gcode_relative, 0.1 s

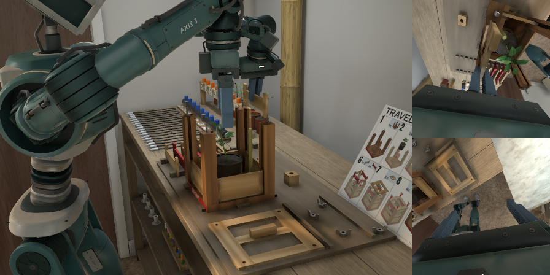R 423 -300 396, -1 0 -100, 0 -100 0, 110. L 537 174 300, -8 24 -97, -95 -30 0, 7. Base. Camera 375 -1131 638, 1 94 -33, 100 -3 -4

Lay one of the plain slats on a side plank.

T2 G91 G1 X0.0 Y0.0 Z-5.0 A0.0 B0.0 C0.0 S0.3
